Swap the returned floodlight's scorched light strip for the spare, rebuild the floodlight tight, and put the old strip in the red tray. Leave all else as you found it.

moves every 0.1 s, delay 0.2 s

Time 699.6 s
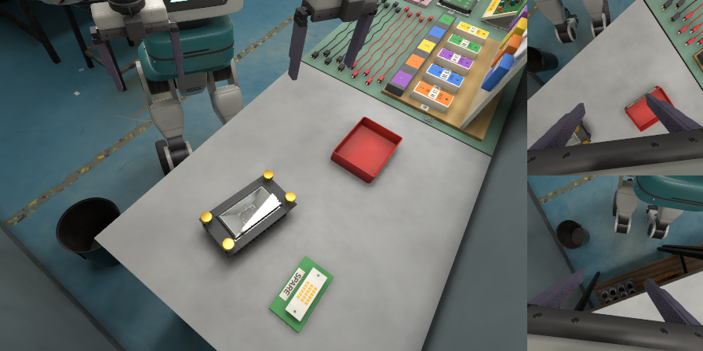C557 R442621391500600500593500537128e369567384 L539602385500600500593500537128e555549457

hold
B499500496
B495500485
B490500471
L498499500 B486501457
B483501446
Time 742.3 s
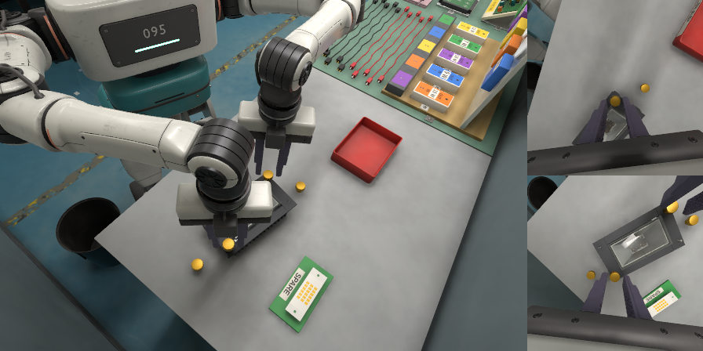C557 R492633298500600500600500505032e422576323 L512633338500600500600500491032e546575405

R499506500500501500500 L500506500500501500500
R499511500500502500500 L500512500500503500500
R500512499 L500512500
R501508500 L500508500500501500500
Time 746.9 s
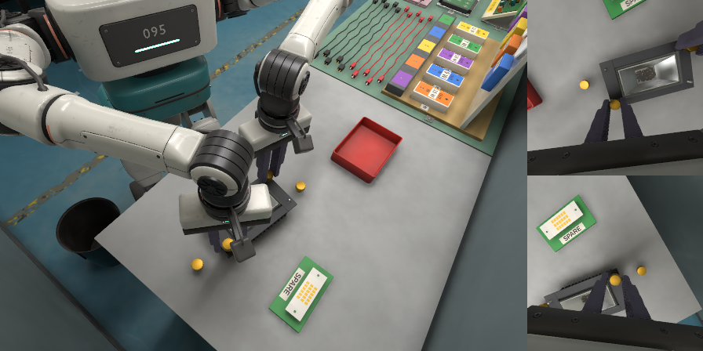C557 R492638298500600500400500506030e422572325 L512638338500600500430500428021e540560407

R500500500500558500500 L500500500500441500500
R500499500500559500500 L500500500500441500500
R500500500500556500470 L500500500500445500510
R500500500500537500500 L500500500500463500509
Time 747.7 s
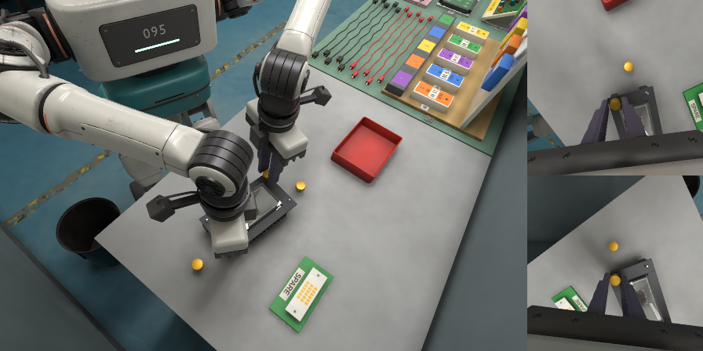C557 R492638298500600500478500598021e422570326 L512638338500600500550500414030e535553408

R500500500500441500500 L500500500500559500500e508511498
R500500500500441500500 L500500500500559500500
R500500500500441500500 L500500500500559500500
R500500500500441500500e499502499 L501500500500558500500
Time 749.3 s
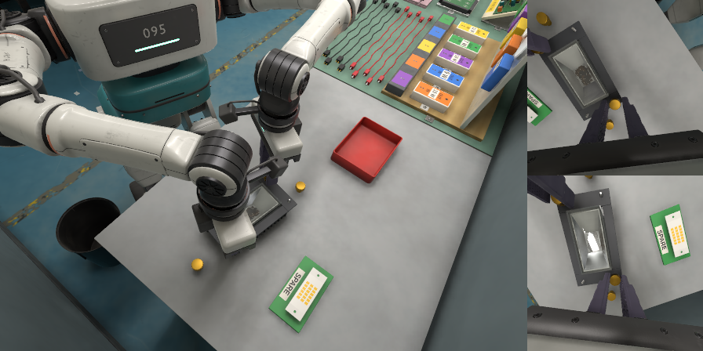C557 R492638298500600500558500419021e421577322 L512638338500600500487500599030e546573405

R500500500500441500500 L499499500500559500500
R500500500499441500500 L500500500500558500500
R500500500499442500500 L500500500500558500500e501505499
R500500500500442500500 L500500500500559500500
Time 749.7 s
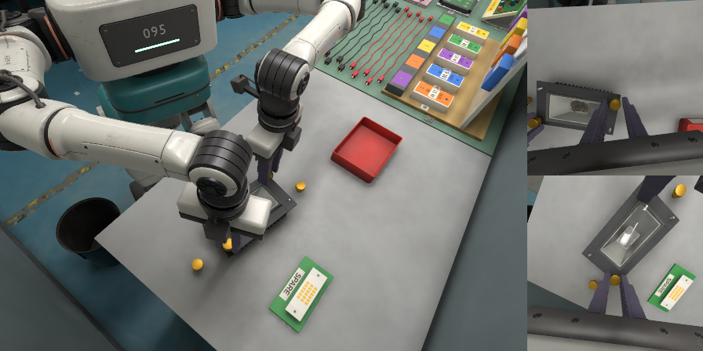C557 R492638298500600500600500495021e421579322 L512638338500600500570500572030e547576405

R500500500500444500510 L500500500500556500470
R500500500500462500509 L500501500500537500500
R500500500500483500500e500496501 L500500500500517500500
R500500500500494500500 L500500500500506500500
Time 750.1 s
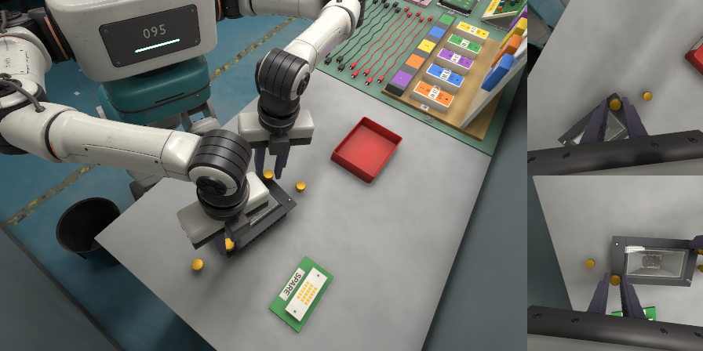C557 R492638298501600500571500570021e421580321 L512638338500600500600500497030e547578404

hold
L500500500
hold
hold
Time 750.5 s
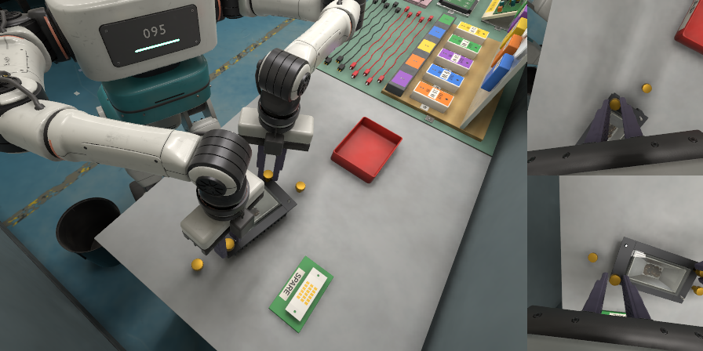C557 R492638298501600500565500576030e421579322 L512638339500600500599500488021e547579404

hold
R500500500500525500500 L500500500500475500500
R500500500500550500500 L500500500500450500500e498491501
R500500500500558500500 L500500500501442500500
R500500500500559500500 L500500500501442500500
R500500500500559500500 L500500500500441500500
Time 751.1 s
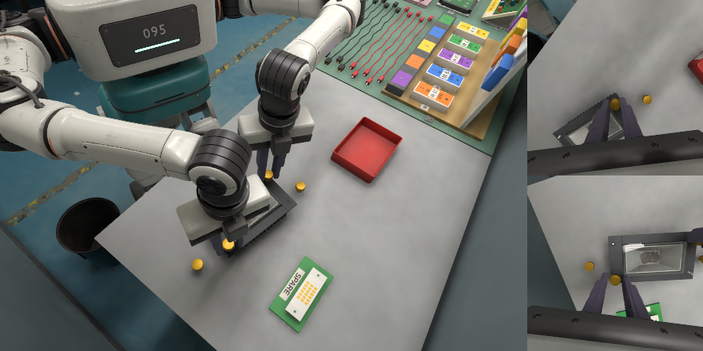C557 R492638298500600499596500527030e421578322 L512638339500600500589500546021e547576405

R500500500500559500500 L500500500500441499500
R500500500500559500500 L500500500500441500500e497490501
R501500500500558499500 L500500500500441500500
R501500500500558499500 L500500500500441500500
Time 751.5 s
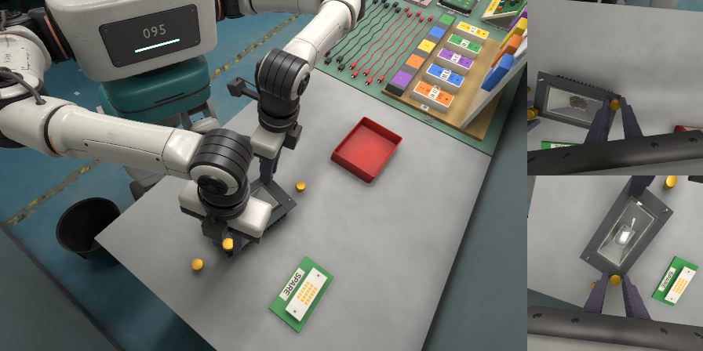C557 R492638298500600499581500442030e421577323 L512638338500600500520500598021e546573405

R500500500500559500500 L500500500500442500500
R500500500500559500500 L500500500500442500500
R500500500500559499500 L500500500500441500500e496489502
R500500500500559500500 L500500500501441500500
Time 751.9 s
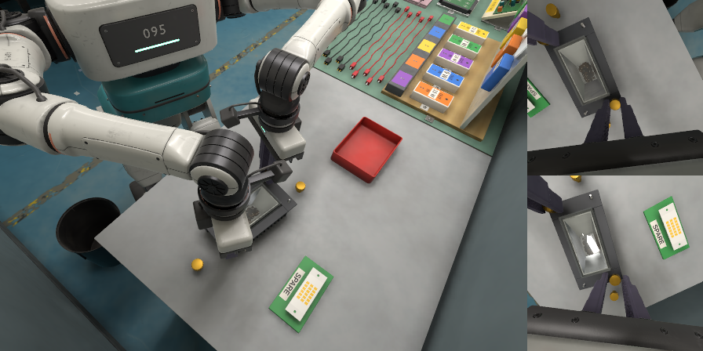C557 R492638298500600500506500400030e421576323 L512638338500600500436500577021e545570406

R500500500500559500500 L500500500501441500500
R500500500500559500500e500493502 L500500500500441500500e495488502
R499499499500559500500 L500500500500441500500
R500500500500558500500 L500500500500441500500
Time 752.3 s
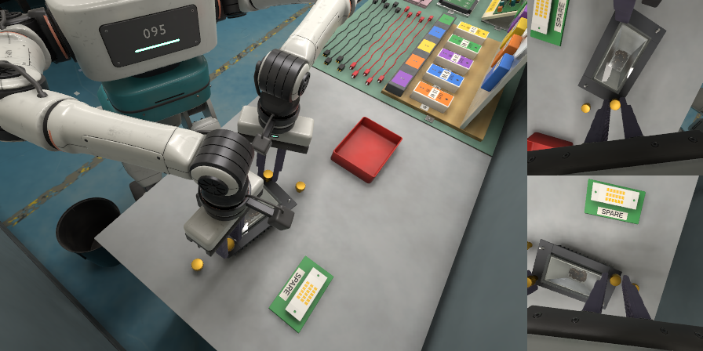C557 R492638298500600500425500434030e421574324 L512638338500600500400500498021e543565407

R500501500500558500500 L500500500500441500500
R500500500500559500500 L500500500500441500500
R500499500500559500500 L500500500500442500500e491486502
R500500500500559500500 L500500500500442500500
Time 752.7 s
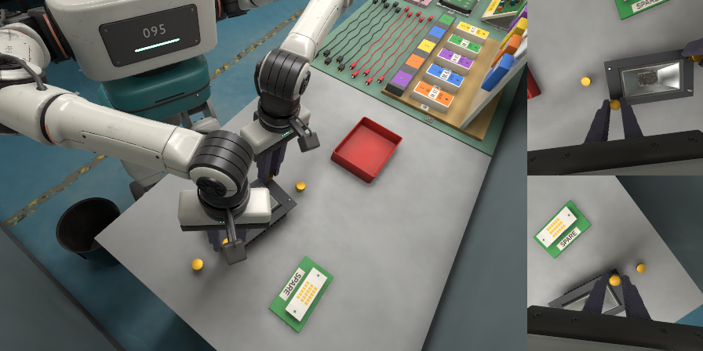C557 R492638298500600500401500517030e422572324 L512638338500600500439500421021e541560407

R500500500500559500500 L500500500500441500500
R500500500500558500500e502492504 L500500500500441500500
R500500500500555500470 L500500500500445500510
R500500500500537500500 L500500500501463500509
